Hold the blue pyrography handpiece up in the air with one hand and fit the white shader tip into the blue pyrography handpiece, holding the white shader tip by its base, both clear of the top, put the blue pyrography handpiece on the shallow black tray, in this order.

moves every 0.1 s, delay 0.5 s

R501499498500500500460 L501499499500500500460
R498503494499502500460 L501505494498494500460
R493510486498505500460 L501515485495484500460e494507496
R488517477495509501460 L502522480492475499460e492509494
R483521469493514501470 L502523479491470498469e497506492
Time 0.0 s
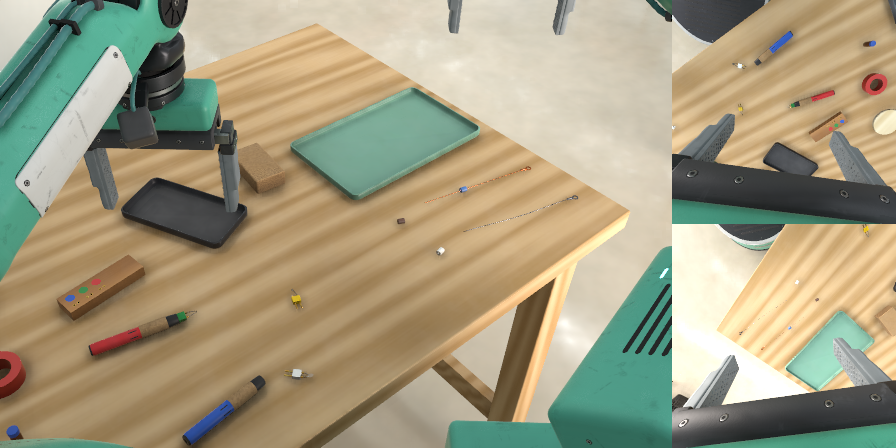C542 R551597441500600500400500504110e603586376 L461616384500600500400500504110e434588299

R480525465491519502500 L503521480490468497500e494509493
R477528461489523504500 L503519482490468495500e496508491
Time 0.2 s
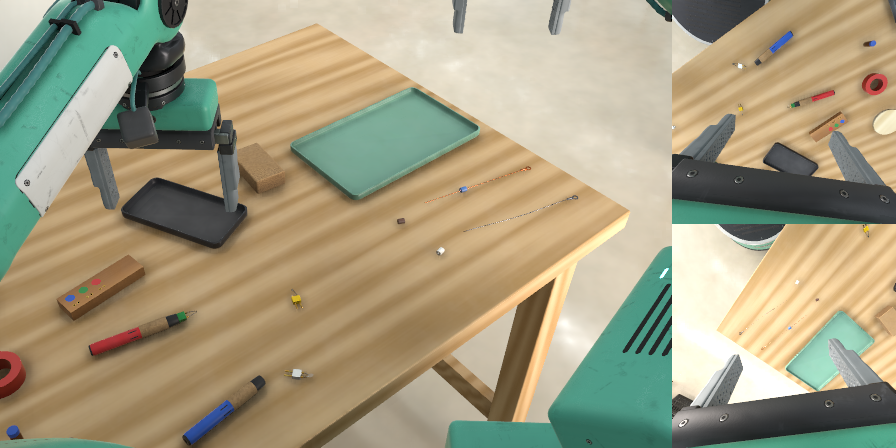C542 R551598440500600499400500505078e603585376 L461617383500600498400500501087e434588298

R476528461487525506500 L503519484491468494500e493511490
R477526463487525507500 L504517484492468494500e491514488
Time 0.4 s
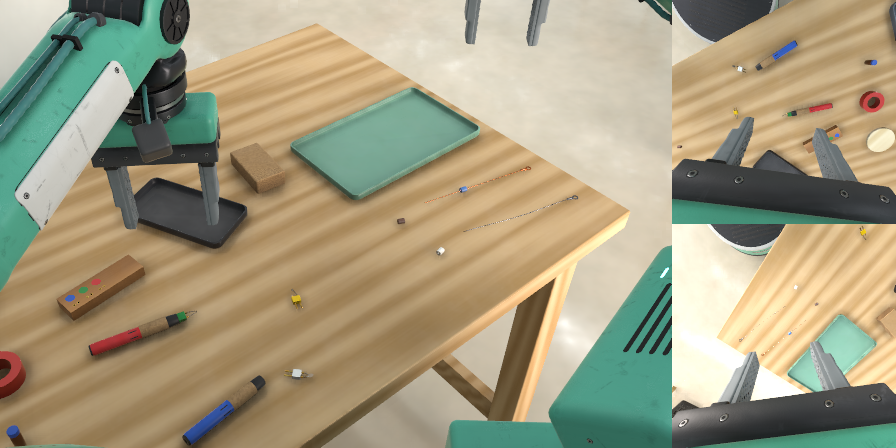C542 R548602436499600496401500511039e606583375 L462622379502600493402500482048e432590297

R477524465488526508500 L504516485493468492500e488520486
R477523467489526508500 L505516487494468491500e490521482
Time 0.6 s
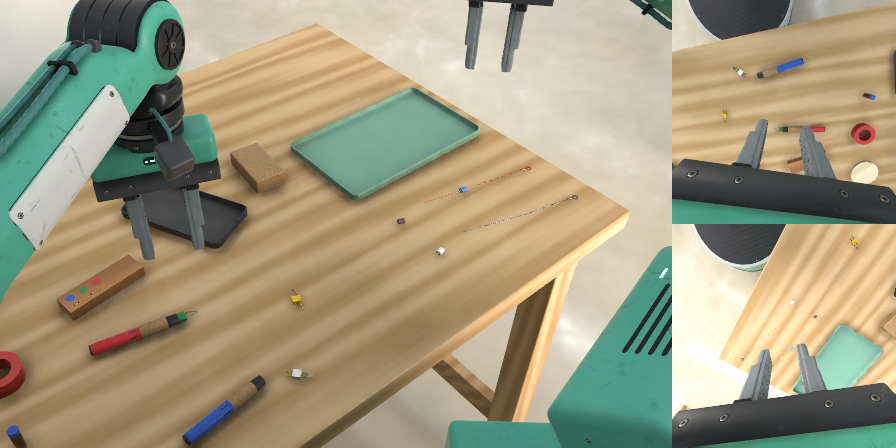C542 R543607429498599490403500525030e609581373 L462627374506599487409500459038e431592295

R477523468490526510500 L504516488495467491500e490526478
R477522469491526511500 L504515488496467490500e491529474
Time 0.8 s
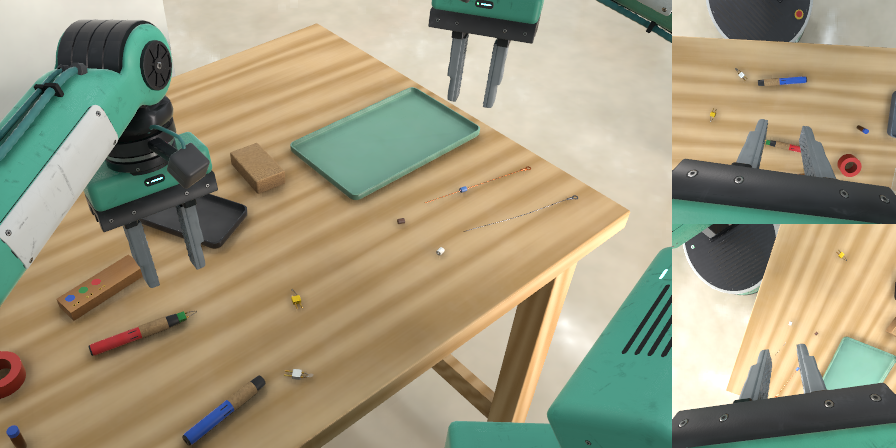C542 R537614421491598482409500542030e612579372 L462631371514597482421500439038e430594292

R478522470492526511500 L504515489497468490500e493532470
R477522471493527512500 L504516489498468490500e497534466
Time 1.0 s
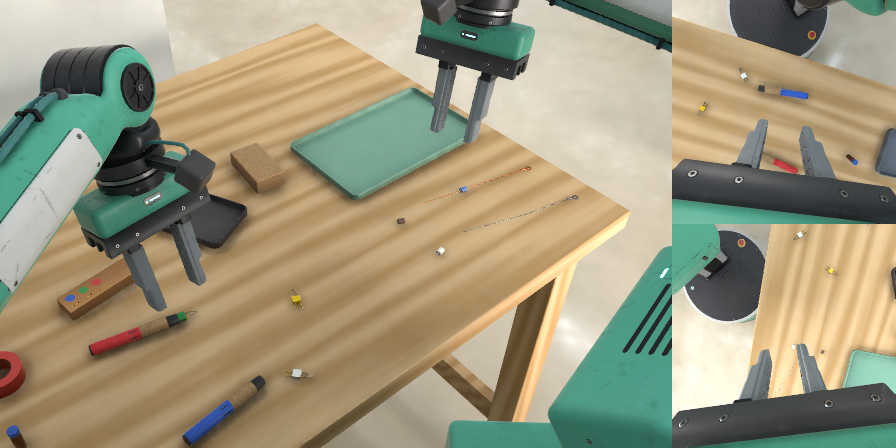C542 R532619413482595476419500559030e616577370 L463635368524595482438500421038e428598289

R477523472495526513500 L503516490500468490500e499541463
R476523471496526514500 L502516490501468490500e501547461
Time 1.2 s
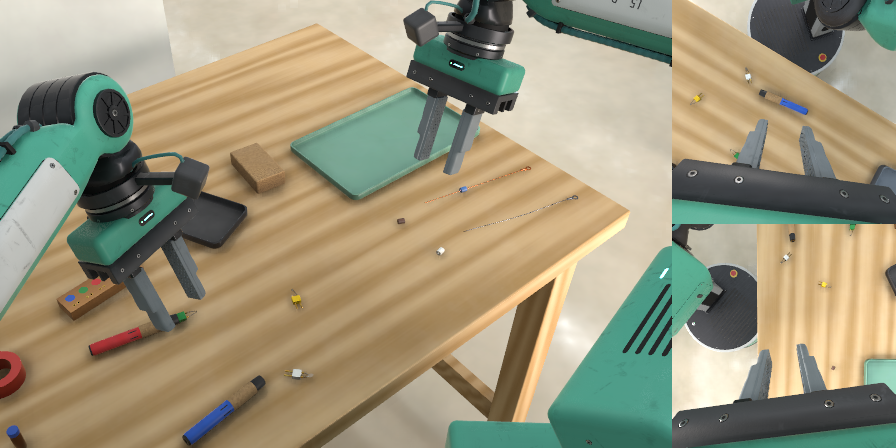C542 R527625406471592473432500573030e620576368 L464639365535593485460500408038e426604284

R475525469497526514500 L502519491503468490500e507550459
R475526469499525513500 L501521492504468490500e514551457
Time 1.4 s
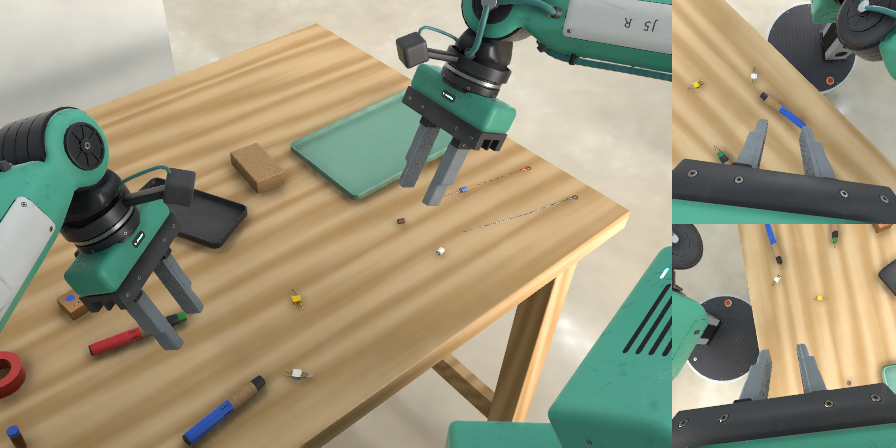C542 R520631398456586475452500588030e623573365 L465643363547588495489500401038e425610277

R477525471500521511500 L500523492505468491500e520556456
R480522474500517509500 L499527493505469492500e524560459
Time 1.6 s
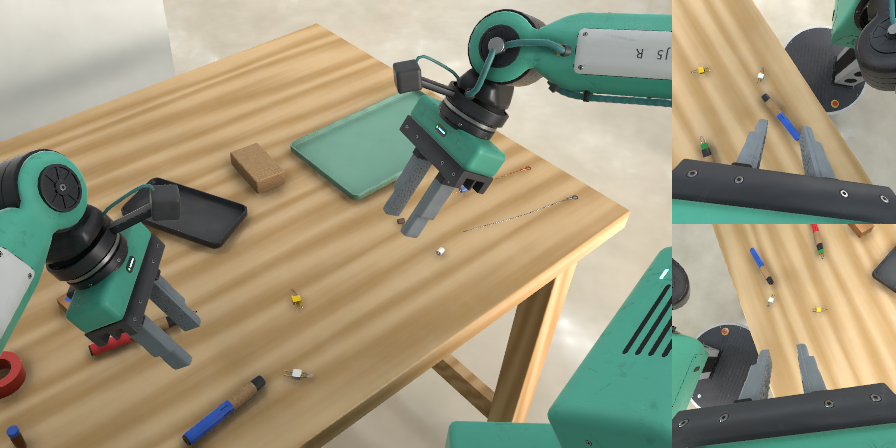C542 R516635394447582480465500594030e626571361 L465646361552585504507500400038e424619269

R485518479501512507500 L500527496504476494500e520555471
R490513485501508505500 L500522498502488497500e509540487
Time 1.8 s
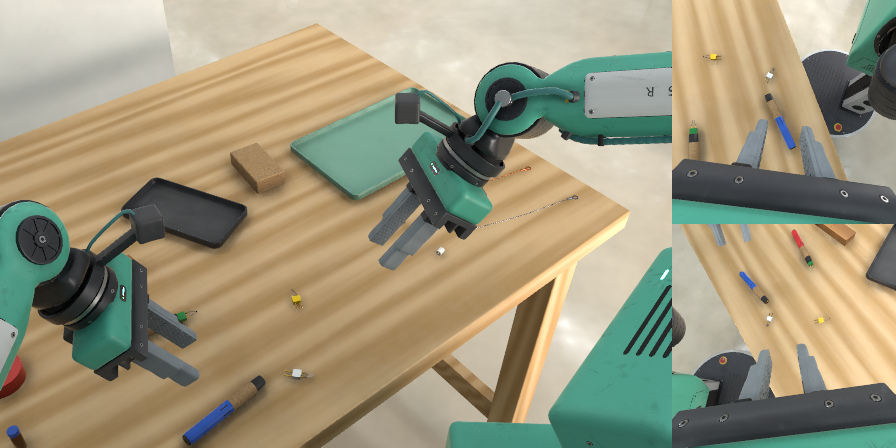C542 R510641387436576489484500599030e626569356 L465650359556581519531500405038e426630260

R495507491 L500514499501496500500e502527498
R498503496500501501500 Le497518504
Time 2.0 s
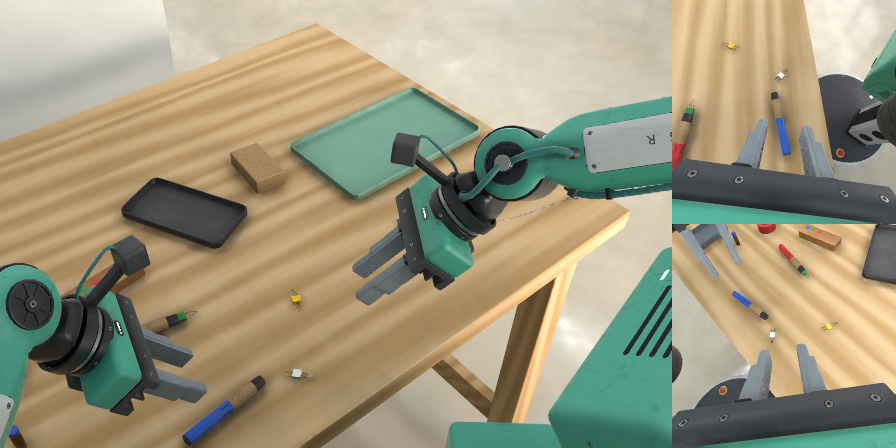C542 R505646381429570500500500600030e623567352 L465655358555576535553500415038e430642250

L501500499
R501499500 L501499500500500500500
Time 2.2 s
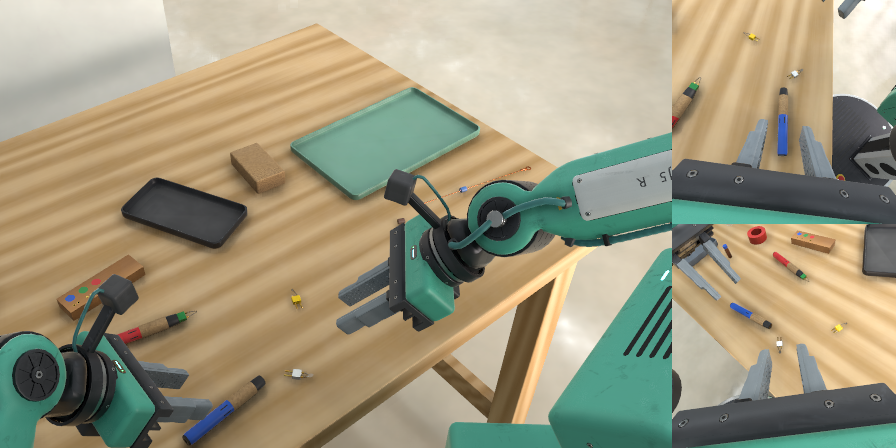C542 R501650376425566507510500600030e619566350 L465662357551571548568500427038e435654244

hold
hold
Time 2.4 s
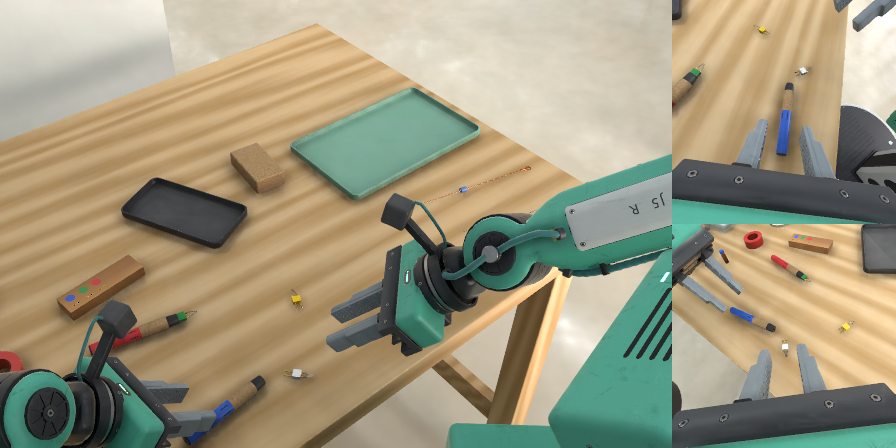C542 R500652374424565510513500599030e617566349 L465665357550571550571500430038e435660243

hold
hold
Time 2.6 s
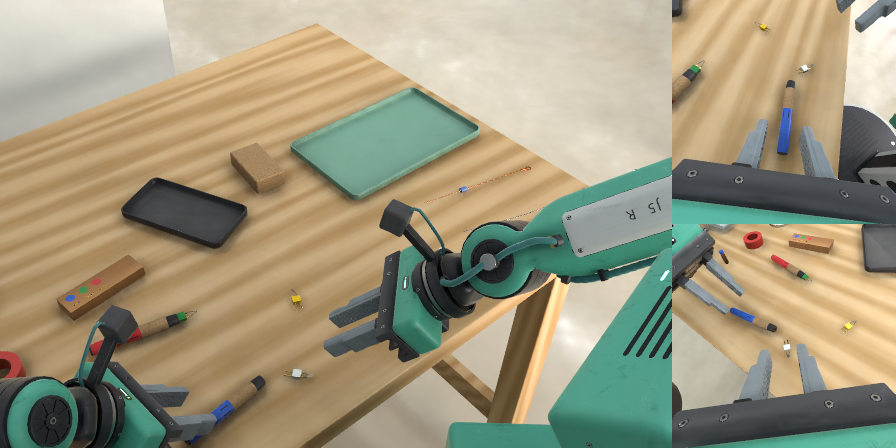C542 R499653374424564510514500599030e617566350 L465665357550571550571500430038e434663244

R501499499 L501499499
R501498498 L502498499
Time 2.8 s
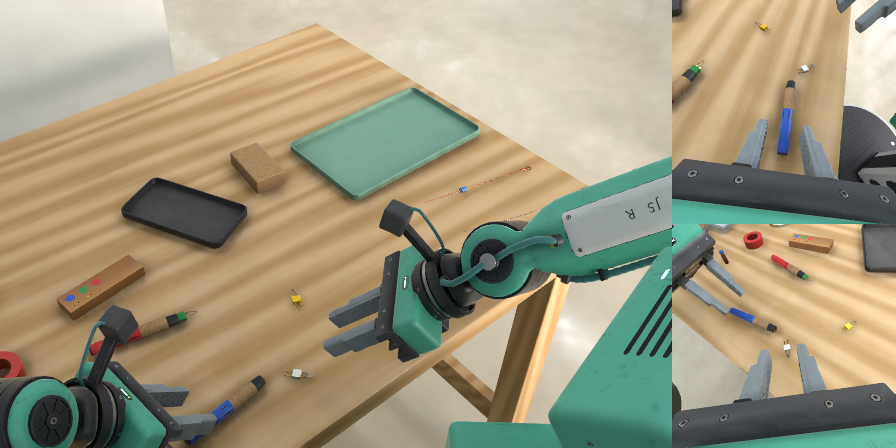C542 R499653374424564510513500599030e617566350 L465665357550571550571500430038e434663244

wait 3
L501505498e501508500
L502511497e502516500
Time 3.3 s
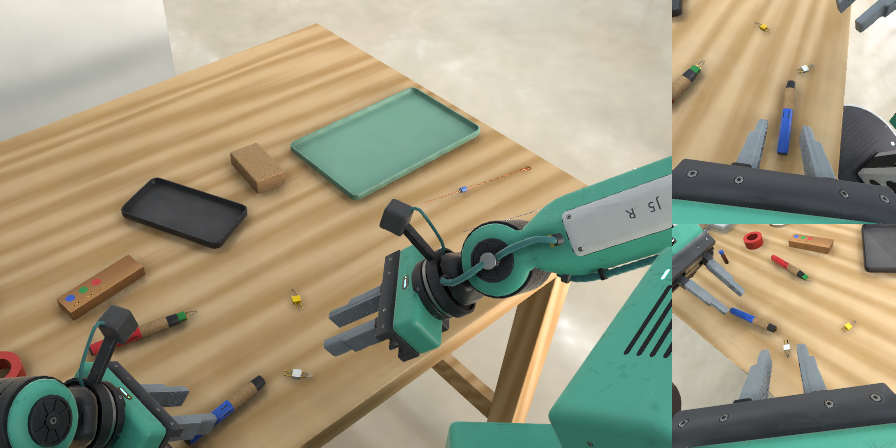C542 R499653374424564510513500599030e617566350 L465665357550571550571500430038e434662244

L502513497e501522502
L502513498e503516499
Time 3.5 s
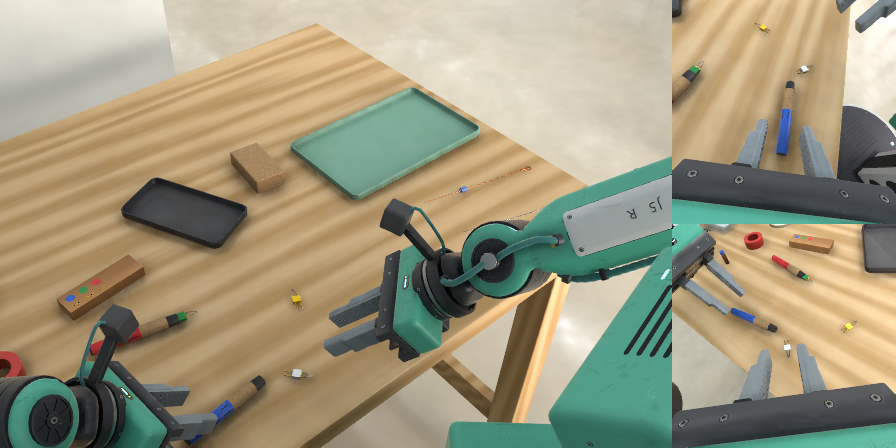C542 R499652374424564510513500599030e617566349 L465665357550571550571500430038e434662244

L501511498e504508499
L501507499
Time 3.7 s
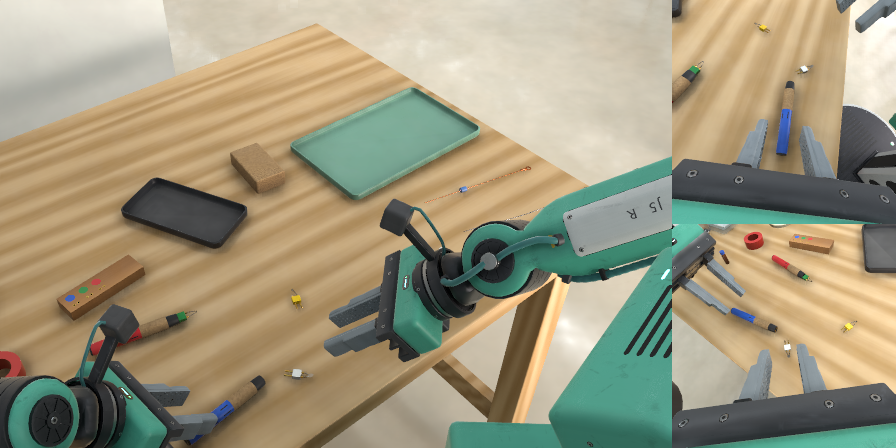C542 R499652374424564510513500599030e617566349 L465665357550571550571500430038e434664244

hold
L501500499
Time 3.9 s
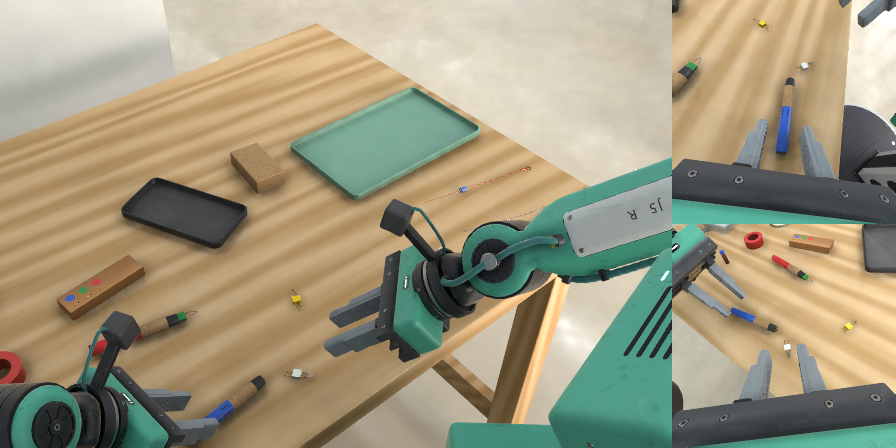C542 R499652374424564510513500599030e617566349 L465668356550571550571500430038e435668244

L501499499500500500462
hold
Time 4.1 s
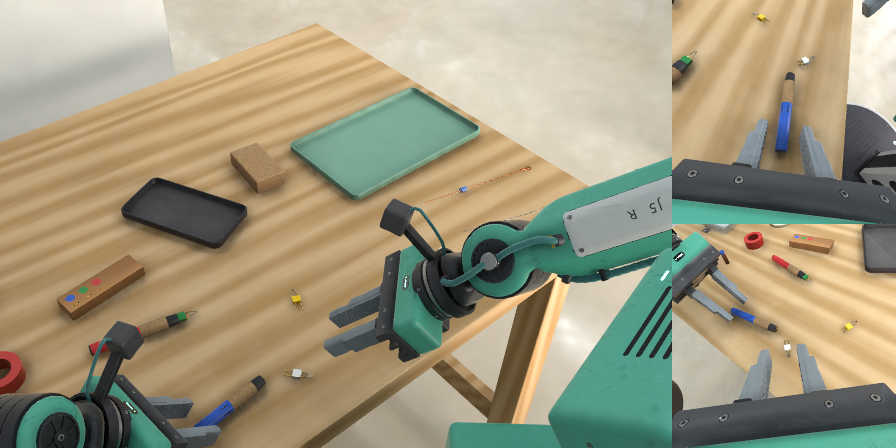C542 R499652374424564510513500599030e617566349 L466671356550571550571500430038e436670243

hold
hold
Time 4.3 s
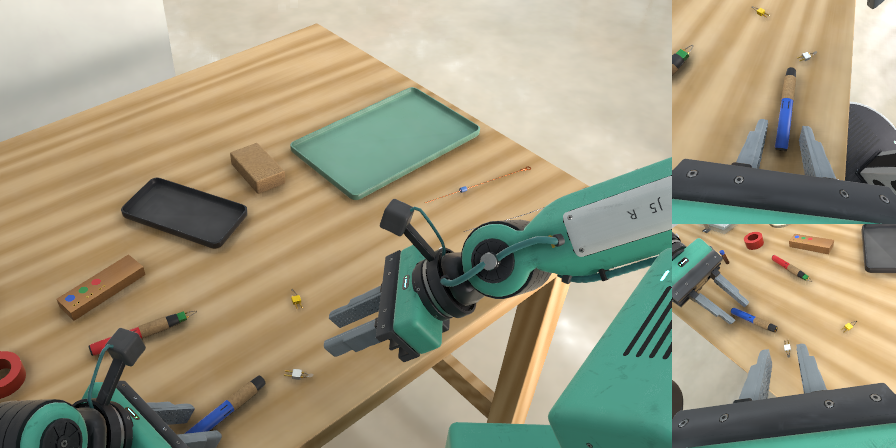C542 R500652374424564510513500599030e617566349 L466673356550571550571500430038e436670243

hold
hold
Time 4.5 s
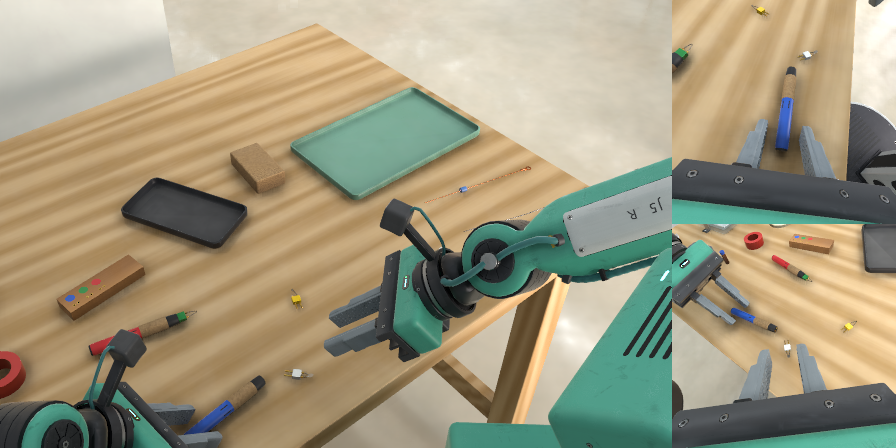C542 R499652374424564510513500599030e617566349 L466673356550571550571500430038e436671243

L501489499
R499499500 L501478500500499500500
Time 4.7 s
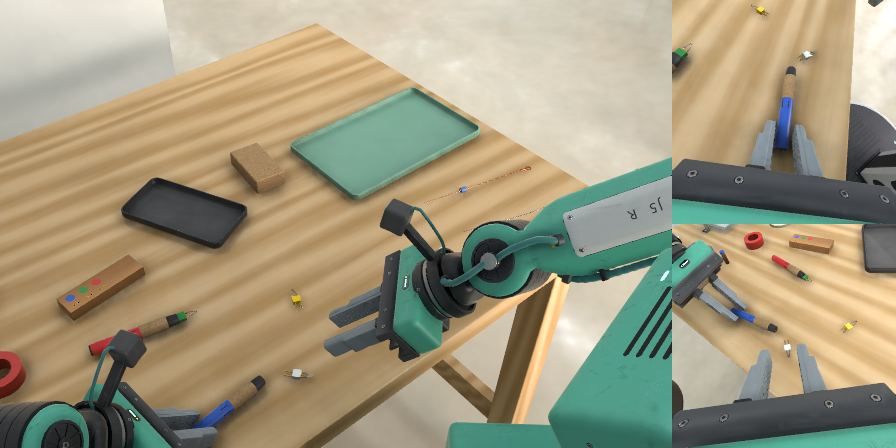C542 R499652374424564510513500599030e617566349 L466673356550571550571500430014e436670243

R489502501 L502468505500496500500e487484512
R479507502 L503462512500492500500e483478515
R475517502 L507461525500487500500e477467522
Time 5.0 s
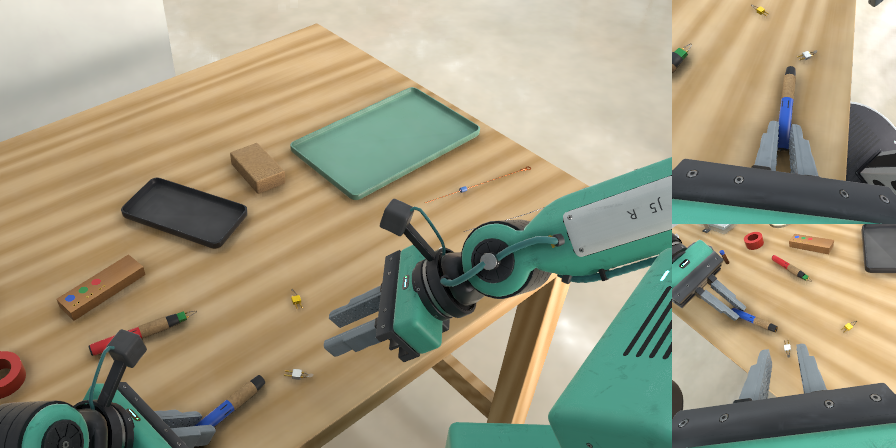C542 R499652374424564510513500599030e617566349 L466673356550571550571500430013e436670243

R477524502501500500500 L512463537501485500500e473459531
R487521502 L514473539501489500500
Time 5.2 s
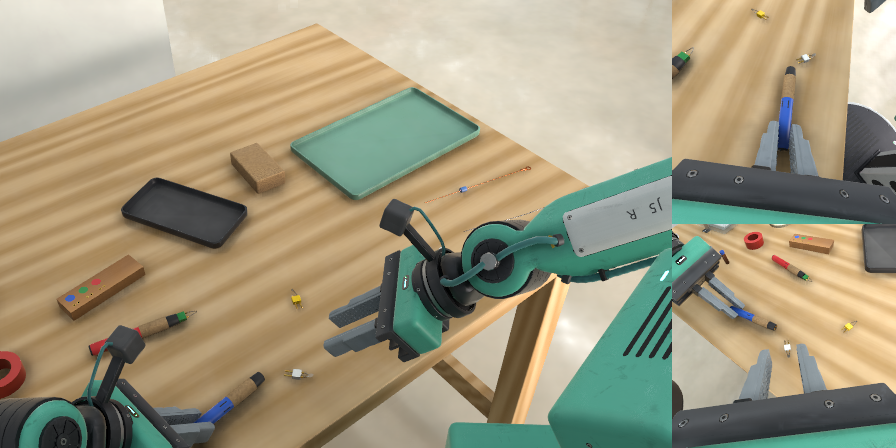C542 R499652374424564510513500599030e617566349 L466668356549571551572500430013e435668244

R496514500 L513482535501494499500e482463531
R501509499 L513485533501496499500e494451521
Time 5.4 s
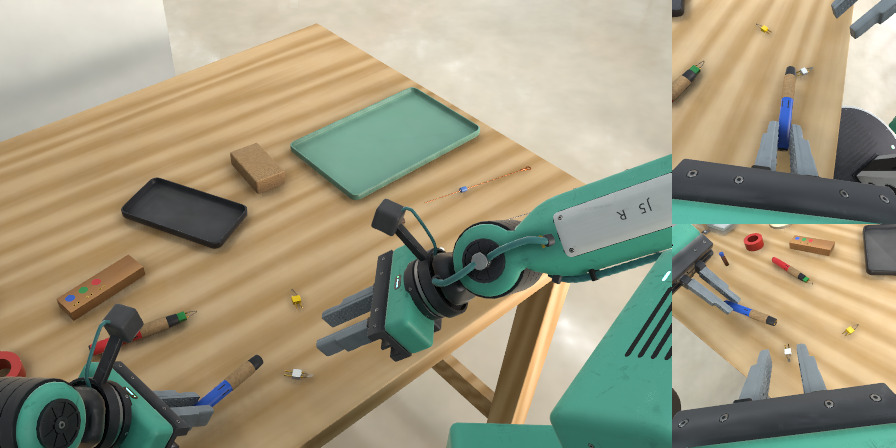C542 R495654374424564510513500599030e612567350 L466661358546571553575500434013e431664247

R502506499 L513487532e503443516
R502502499 L512488531e506445518
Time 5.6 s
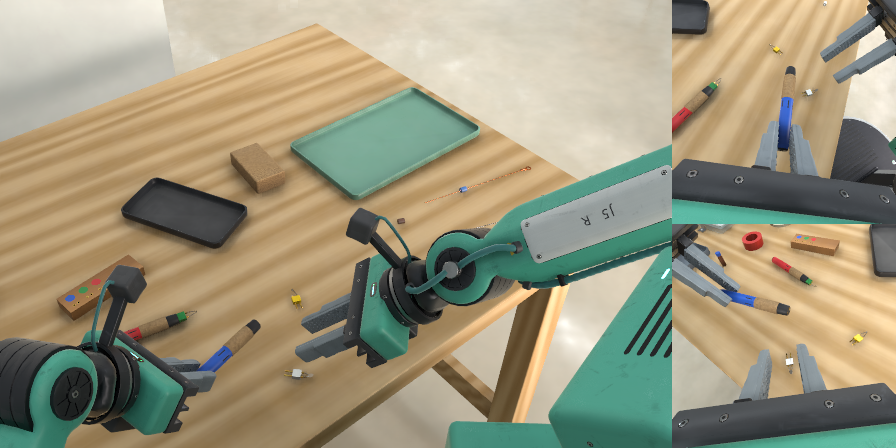C542 R489659375424565510513500599030e605570354 L468653366539572558582500443014e425654254

L509490524e504462516
L506493516e503476512
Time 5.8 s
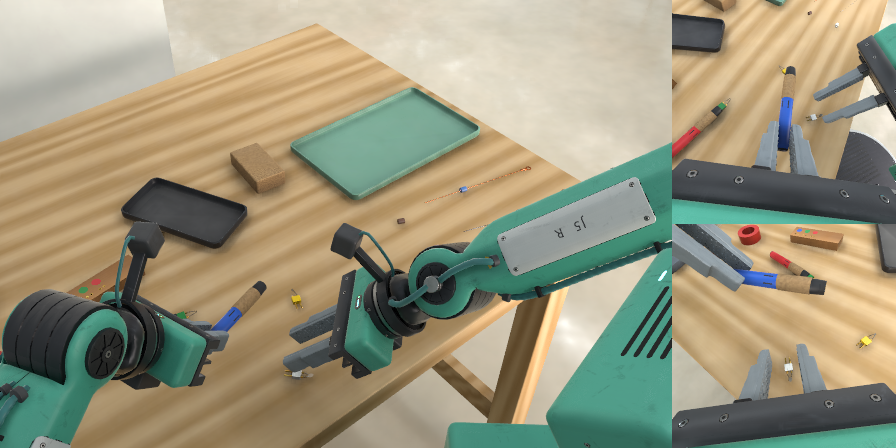C542 R488663375424565510513500599030e603572355 L472648375537571560585500448013e421646261

L503496507
hold
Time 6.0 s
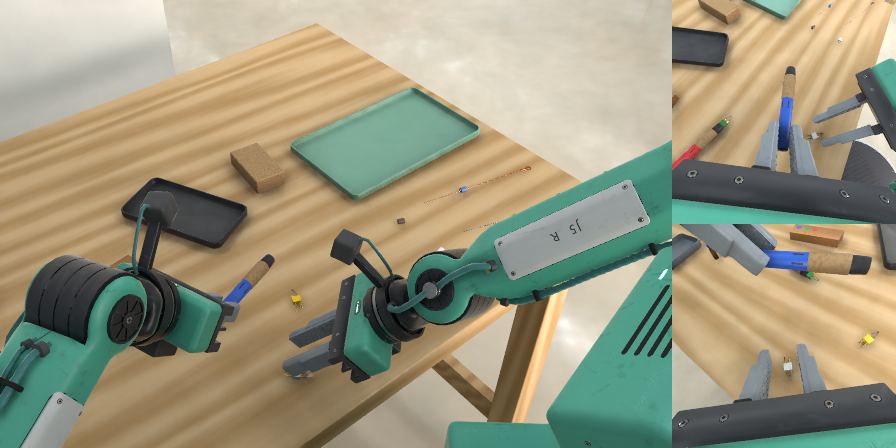C542 R488664375424565510513500599030e603572357 L474646381536571560586500449013e421633265

L501498499
hold
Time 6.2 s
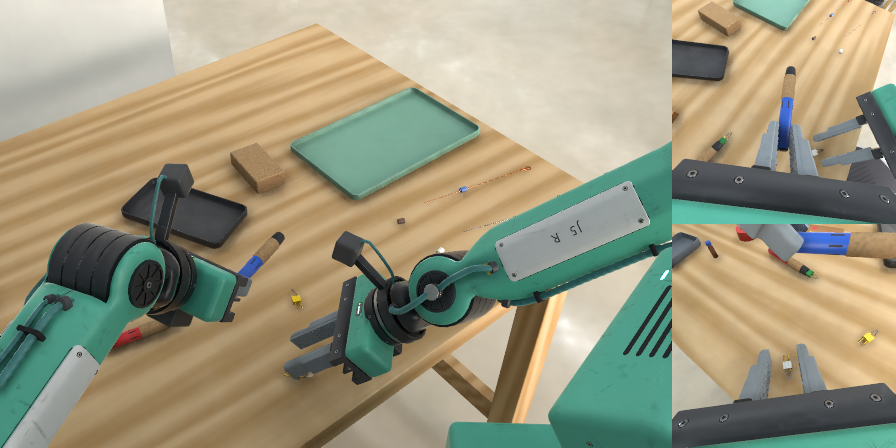C542 R488664376424564510513500599030e603572357 L476644386536571560586499448013e422624269

R501500499 L501499499500500501500
R500505499500499500500
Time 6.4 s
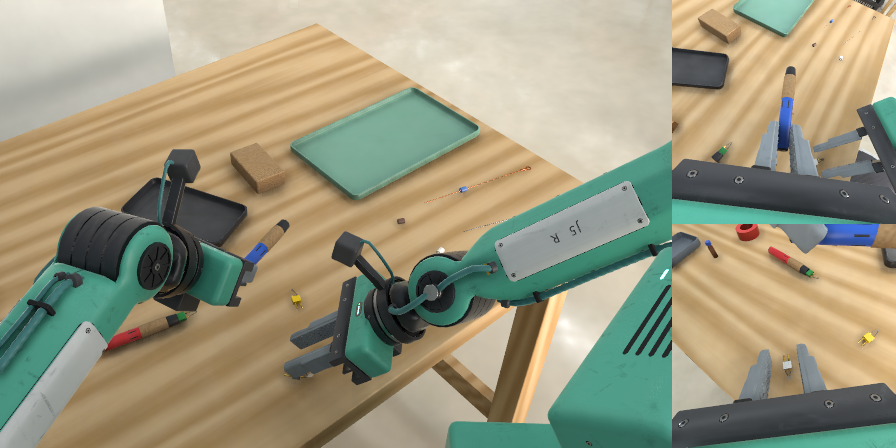C542 R488664375424565511513500599030e603572357 L476644389537571560586499449013e422621271

R500510499
R500512500
R501512499
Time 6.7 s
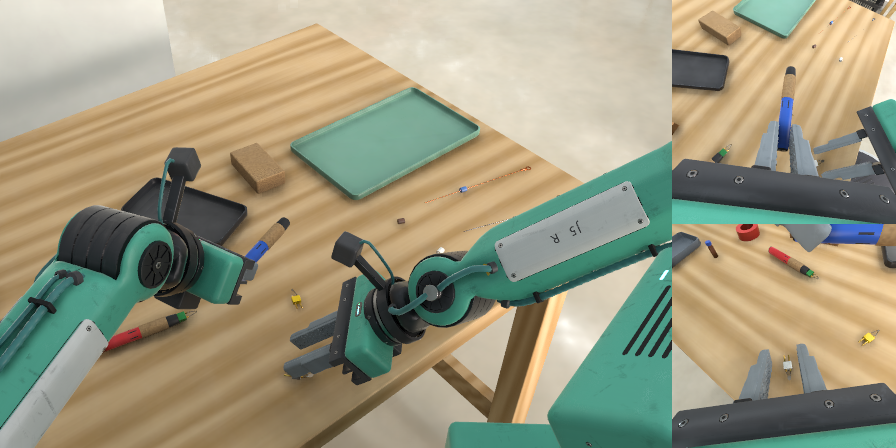C542 R488664375424564511513500599030e603572357 L477644389537571560586500449013e422621271

R501510499
R501506499
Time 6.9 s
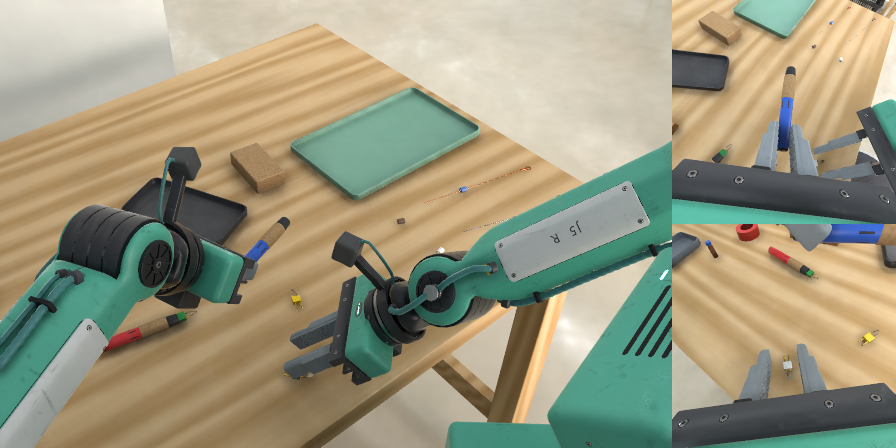C542 R488665375424564510513500599030e602573358 L477644388536571560586500449013e422621271

R501503499
hold
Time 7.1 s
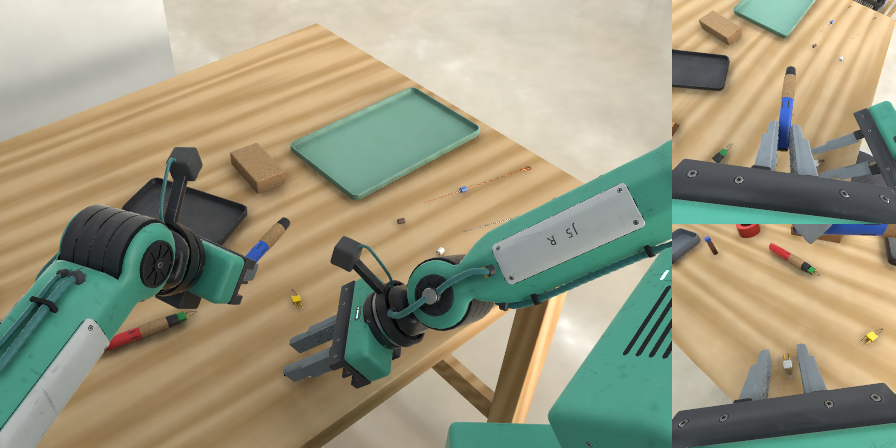C542 R488668375424565510512500599030e601575360 L476644389536571560586500449013e422621270

hold
R501499499500500500470
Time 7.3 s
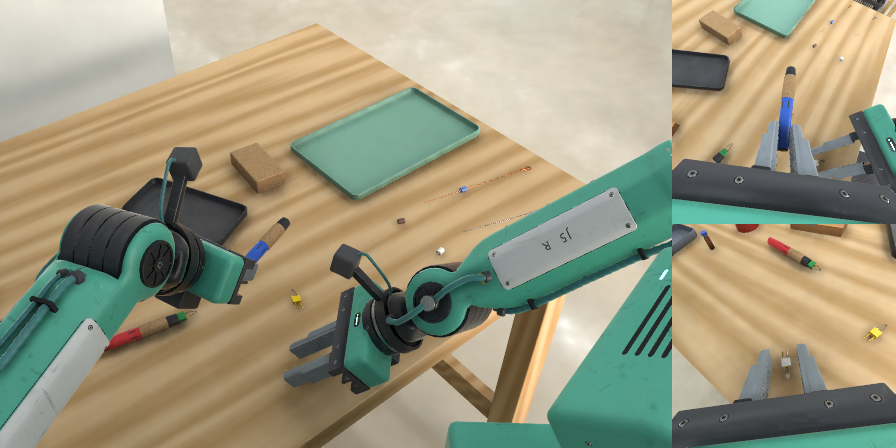C542 R488670375424565510513500599030e601576362 L476644388536571560586500449013e422621270

hold
hold
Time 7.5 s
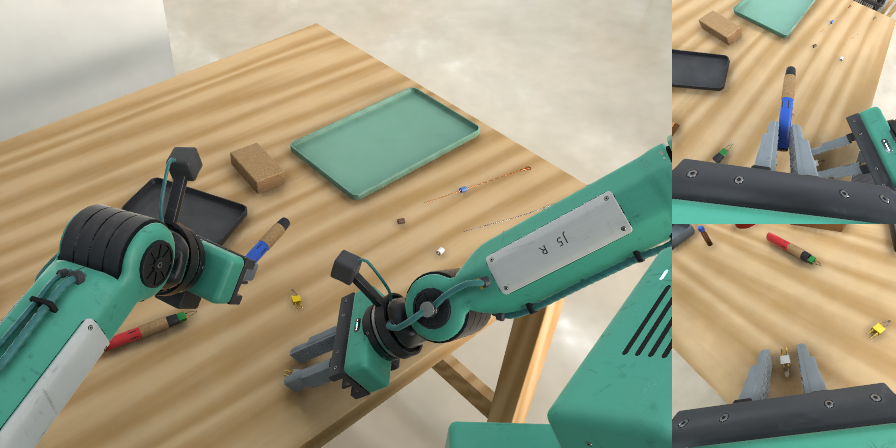C542 R488671375424565510513500599030e601576362 L476644388536571560586500449013e422621270

hold
hold
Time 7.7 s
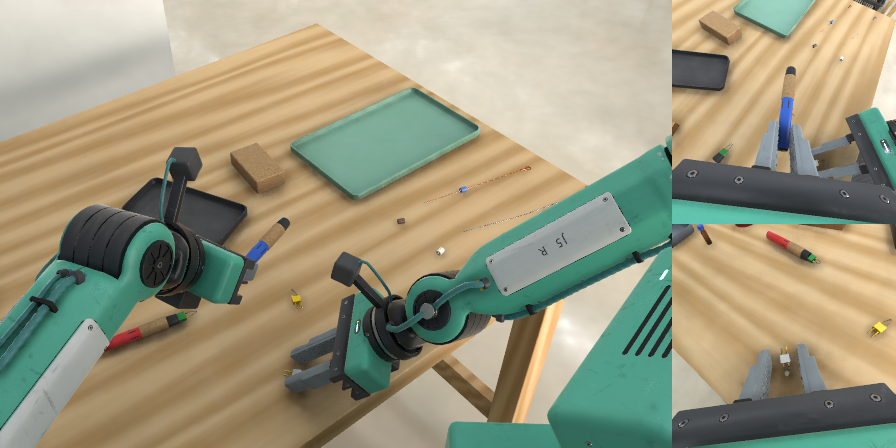C542 R488672375424565510513500599030e600576362 L477644388536571560586500449013e422621270

hold
hold
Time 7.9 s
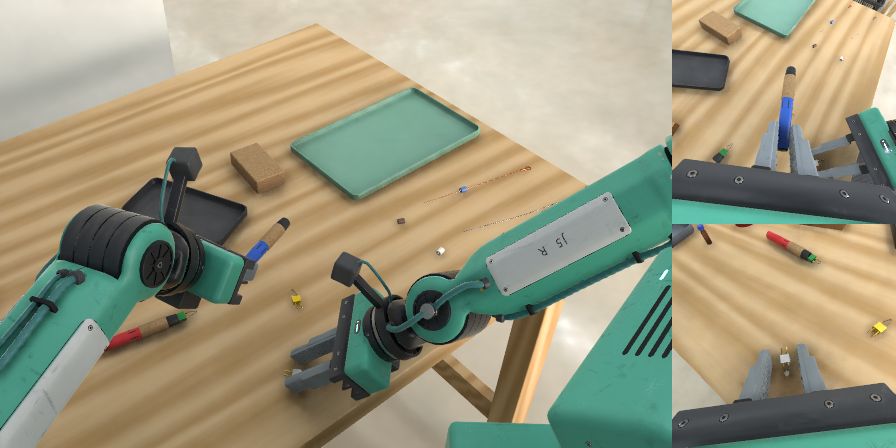C542 R488672375424565510513500599015e600576362 L477644388536571560586500449013e422621270

R500499499
R500499499500500501500e498500499
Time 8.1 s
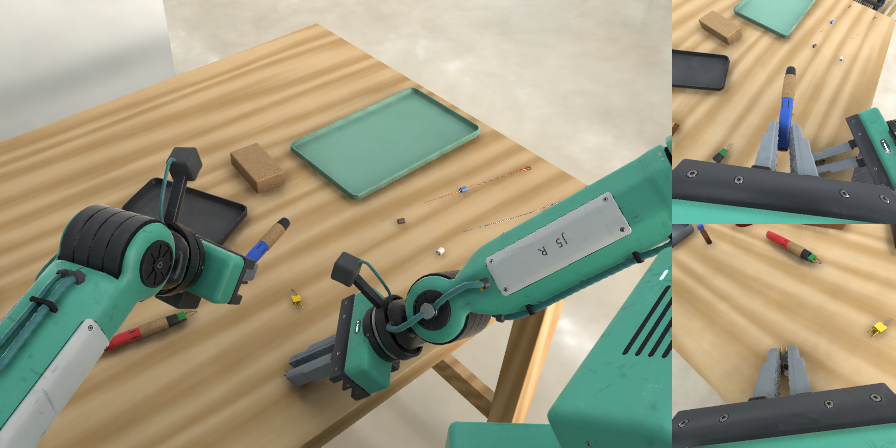C542 R488672375424565510513500599010e600576362 L477644388536571560586500449013e422621270

Re498499498
R501499499
R501495499
R502486500
R504477504500497500500
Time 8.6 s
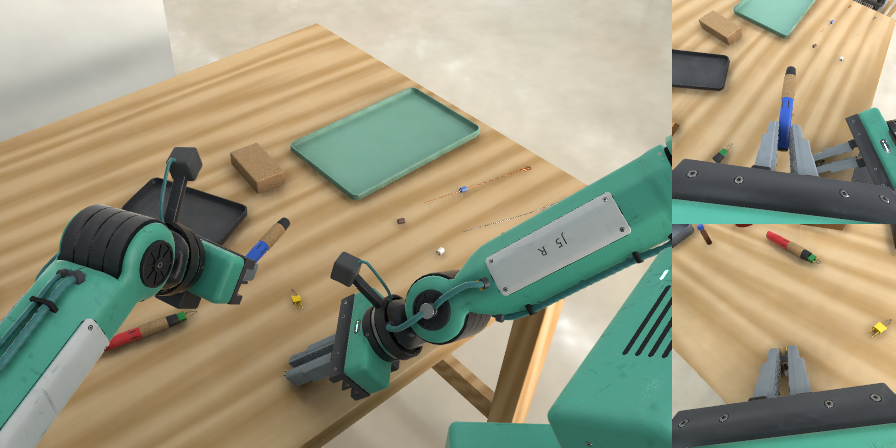C542 R488672375424564510513500599010e600576362 L477644388536571560586500449013e422621270

R511471512501490500500e534505523
R518470521502482500500e550521549
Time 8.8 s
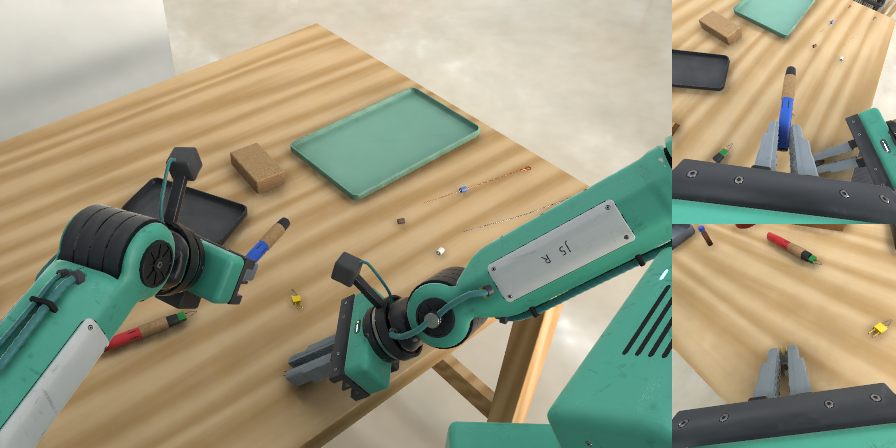C542 R488672375424564510513500599010e600576362 L477644388536571560586500449013e422621270

R523475529502474501500e557541567
R523480530502469501500e550557569
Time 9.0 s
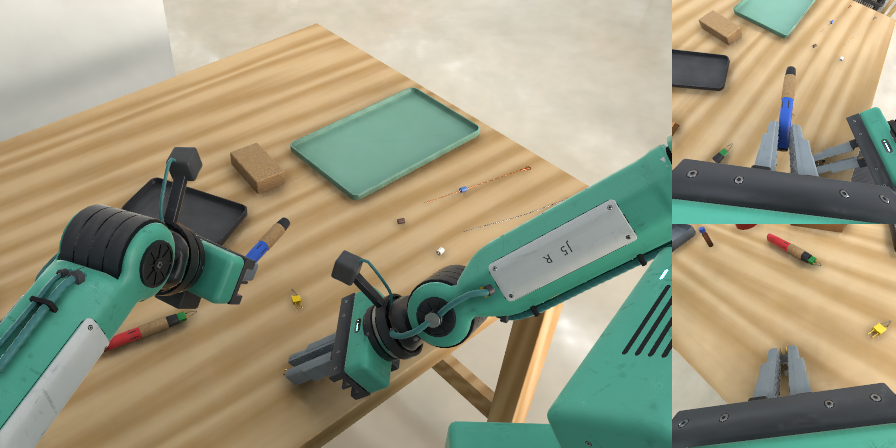C542 R488669376424564510513500599010e601575361 L476644389536571560586500449013e422621270

R518483531503468502500e534564561
R511483531504468502500e512561547
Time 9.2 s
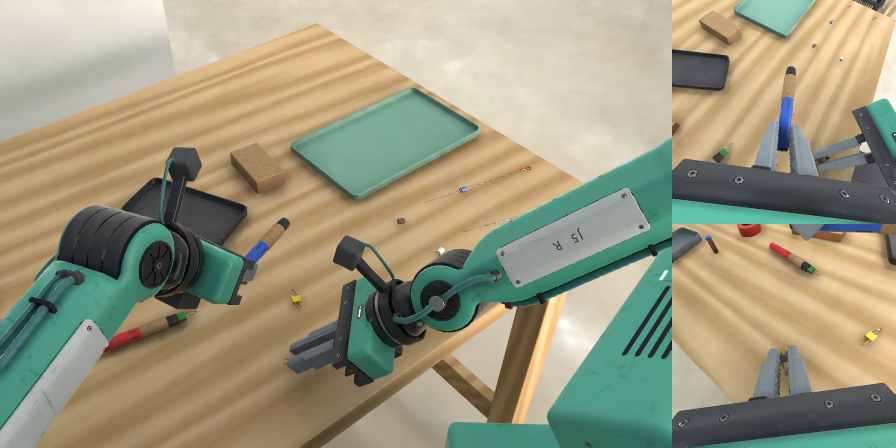C542 R490663377424564505506499600010e608575364 L476644388536571561586500449013e422621270

R503482531503467503500e489555537
R495482531502469503500
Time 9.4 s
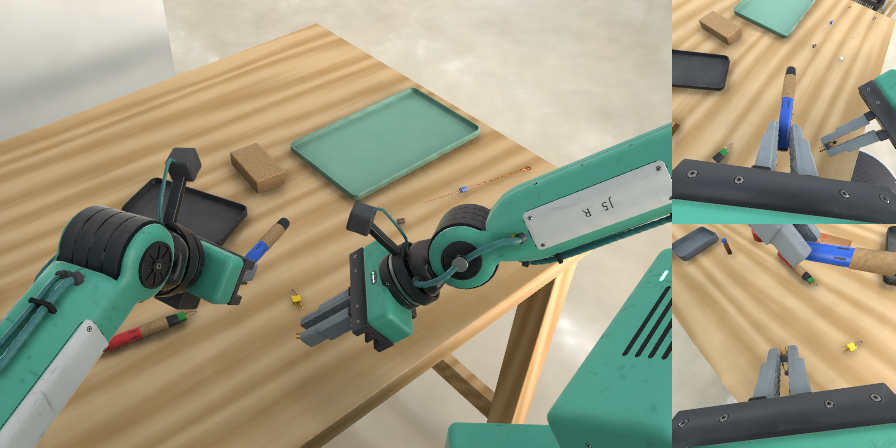C542 R495658384424564493488497599010e620583378 L477644388536571560586500449013e422621270

R488482530502472503500
R483483528502474502500
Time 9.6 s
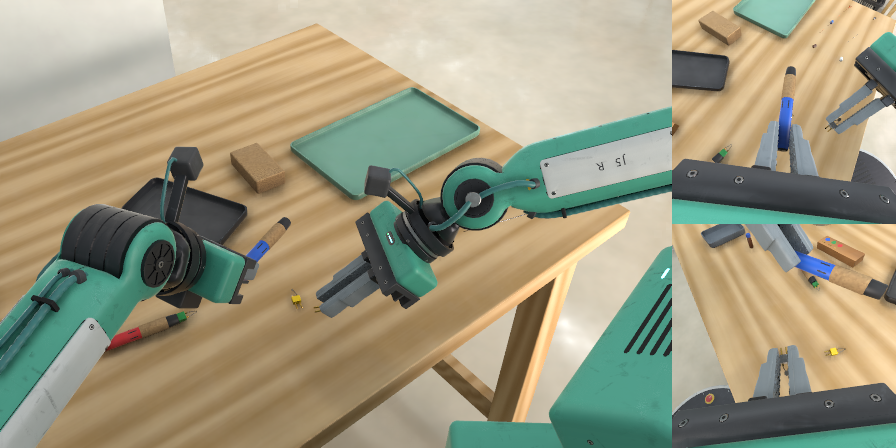C542 R499655391427564477466495594010e629596391 L477644389536571560586500449013e422621270

R480484524502479502500 L501499499
R478484520501486502500
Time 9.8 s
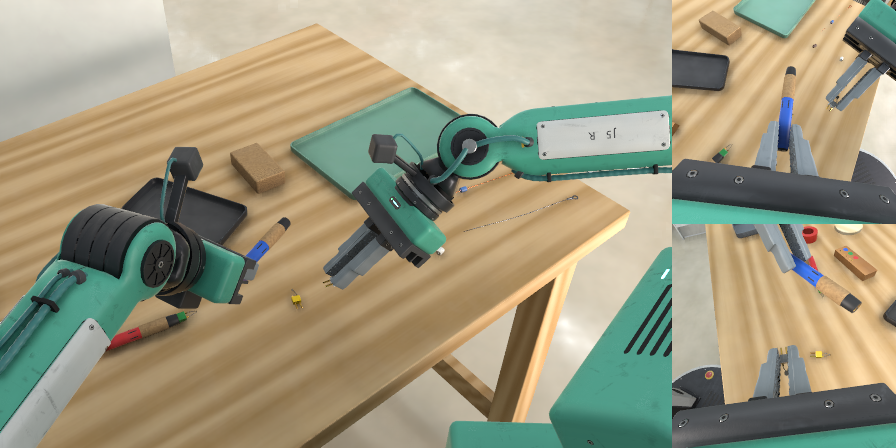C542 R500651399433563461444492582010e627608399 L477644388536571560586500449013e422621270

R482488509501493501500
R487494497
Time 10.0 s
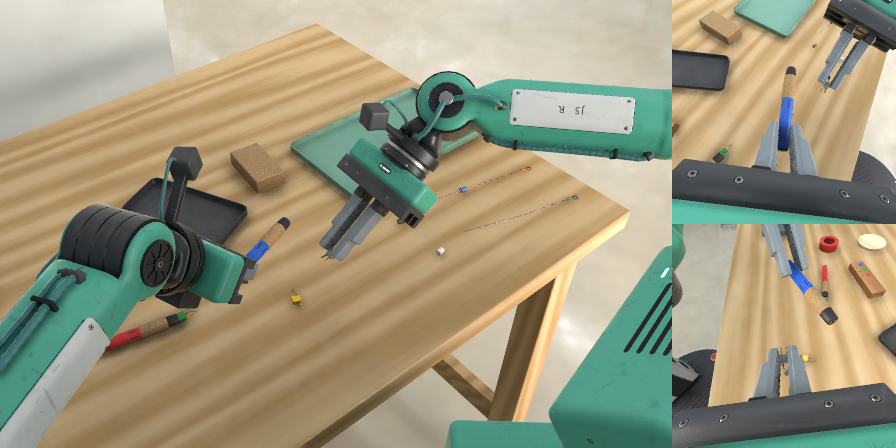C542 R498647406442563448428489568010e618616403 L477644389536571560586500449013e423621270

R494497493
R498498495
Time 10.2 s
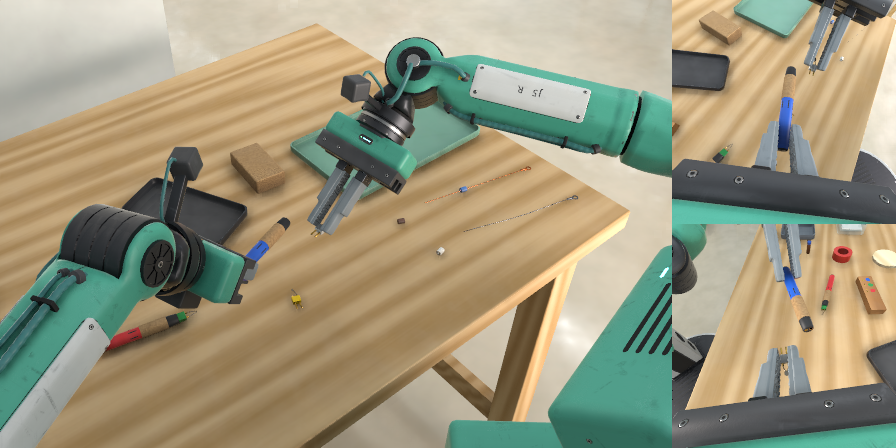C542 R494644412450563440417487555010e604621402 L476644389536571560586500449013e423621270

R500498498
hold
